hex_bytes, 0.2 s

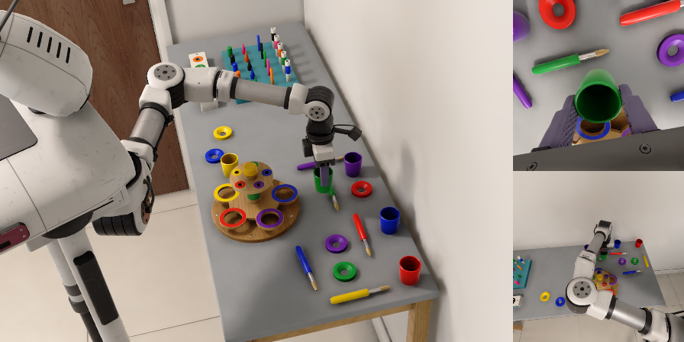R 53 1213 1315, 0 100 0, 12 0 -99, 49. Base. Camera 1334, -6 67 74, 100 10 0

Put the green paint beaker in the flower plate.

7266477BA7F8803516A32800800800
